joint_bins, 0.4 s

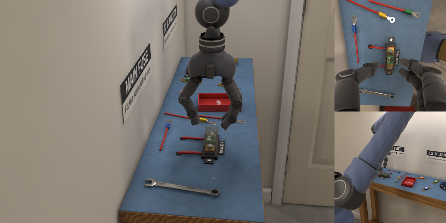R joints 134 14 -128 109 -52 33 0, 700 0 87, -1 1 -100, -100 -3 1, 51, tips 0 -40 177, 15 34 178, -15 34 178. Torso joints 516. Camera 617 902 550, 19 -88 -44, -98 -19 -3

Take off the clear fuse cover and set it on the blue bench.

128 128 128 128 128 127 128 42 128 143 125 128 117 126 128 117 126 128
